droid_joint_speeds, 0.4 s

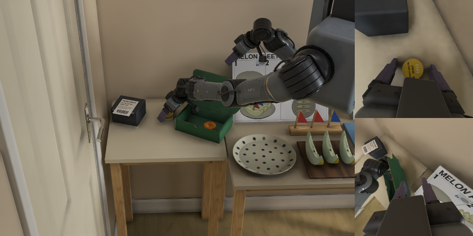R joints 9 2 -14 129 -21 -103 34, 493 -143 288, 59 0 -81, 0 -100 0, 42. L joints 47 -14 -29 22 6 -44 29, 706 28 19, 50 1 -86, 3 -100 0, 84. Torso joints 470. Base. Camera -411 1426 1289, 49 -65 -59, -80 -60 0

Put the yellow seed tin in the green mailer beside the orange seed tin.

[0.00, 0.00, 0.00, 0.00, 0.00, 0.00, 0.00, 0.55, -0.01, 0.00, 0.00, 0.01, 0.00, 0.00, 0.00, 0.53, 0.000, 0.000, 0.000, 0.000]
